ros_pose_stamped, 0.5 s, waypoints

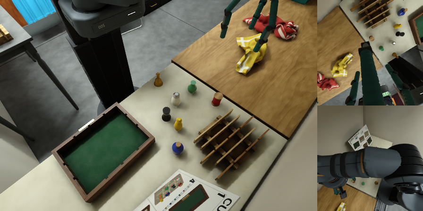R 540 283 299, 0 -1 -100, 27 -96 0, 108. Base. Camera 780 -206 672, -45 30 -84, 59 80 -3
pose: {position: {x: 0.5399, y: 0.2834, z: 0.2994}, orientation: {x: 0.990, y: 0.138, z: -0.001, w: 0.003}}
gripper: {position: 0.1085}
base: {forward: 0.0000, left: 0.0000, turn_left: 0.000}

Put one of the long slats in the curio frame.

pose: {position: {x: 0.6166, y: 0.2268, z: 0.2265}, orientation: {x: 0.912, y: 0.411, z: 0.006, w: 0.004}}
gripper: {position: 0.0414}
base: {forward: -0.0001, left: 0.0000, turn_left: 0.000}
